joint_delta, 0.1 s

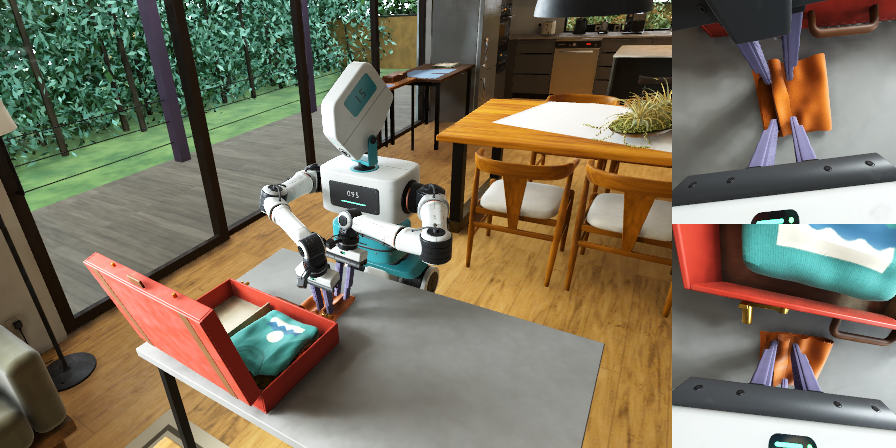R joints 98 -8 -102 60 -67 91 64, 436 71 805, -20 -6 -98, 4 -100 6, 26. L joints 91 31 -90 131 -101 89 -78, 345 71 804, 21 -6 -98, 2 -100 6, 24. Torso joints 228. Base. Camera 1317 820 1672, -71 -55 -45, -58 81 -7

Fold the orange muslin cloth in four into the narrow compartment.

R499504503504501495499500 L501501499499502503498500 B500500500
